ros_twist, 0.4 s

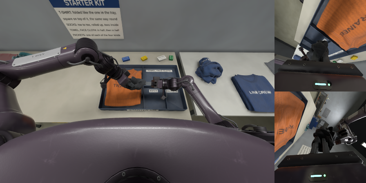R 425 -24 221, 2 100 3, -56 -1 83, 12. L 405 34 242, 5 -50 -86, 85 47 -22, 10. Base. Head 0 63. Camera 118 0 713, 45 0 -89, 0 -100 0

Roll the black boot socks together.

right_twist: {linear: {x: 0.000, y: -0.037, z: 0.002}, angular: {x: -0.02, y: -0.39, z: -0.01}}
right_gripper: {position: 0.013}
left_twist: {linear: {x: 0.000, y: 0.000, z: 0.000}, angular: {x: 0.00, y: 0.00, z: 0.00}}
left_gripper: {position: 0.008}
cmd_vel: {linear: {x: 0.000, y: 0.000}, angular: {z: 0.000}}
head: {pan: 0.00, tilt: 0.00}
